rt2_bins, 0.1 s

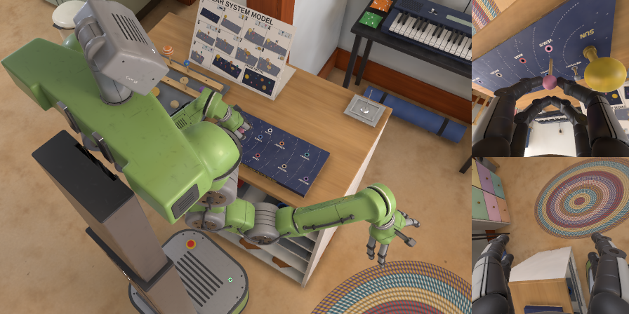R 378 -574 1075, 26 -33 -91, -96 6 -29, 126, tips 18 -74 147, 18 74 147, -18 74 147, -18 -74 147. L 439 38 980, 46 -14 -88, 30 95 1, 17, tips 18 15 146, 18 -18 146, -18 -3 146, -18 7 146. Base. Camera -215 -575 2260, 36 37 -85, 67 -74 -3

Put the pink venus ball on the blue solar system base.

0 128 128 128 128 128 128 0 128 128 128 128 128 128 128 128 128 128 128 128 128 128 126 128 128 128 249 128 128 128 128 128 128 128 128 128 128 128 128 128 128 128
